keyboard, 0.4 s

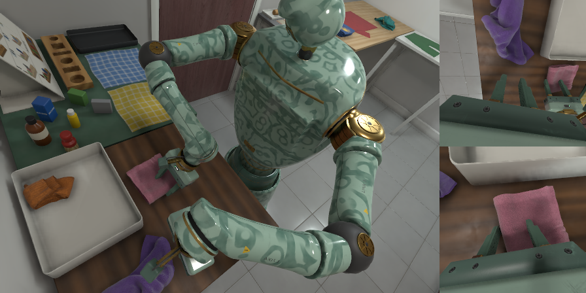R -33 684 355, -44 89 -15, -64 -19 74, 56. L 31 554 138, -10 99 12, -47 -16 87, 26. Base. Camera 716, 17 78 61, 98 -21 0

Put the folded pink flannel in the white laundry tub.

R> f15 w1
